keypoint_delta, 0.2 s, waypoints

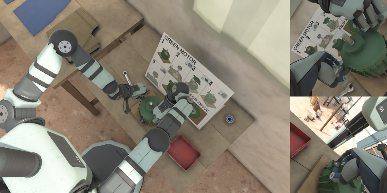R -3 1017 260, -4 100 -4, -84 -5 -53, 11, tips 14 23 90, 15 56 92, 5 36 62, -8 34 56. L -99 1016 372, 2 100 1, -85 3 -52, 11, tips 14 -23 91, 14 -56 92, 6 -37 62, -8 -34 55. Base. Camera 1136, -7 94 34, 100 8 0

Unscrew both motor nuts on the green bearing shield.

R501499498507501495490501514t500500500i500500500m500500500r500500500 L500499502494499505512498484t500500499i500500500m500500500r500500500 B500500500
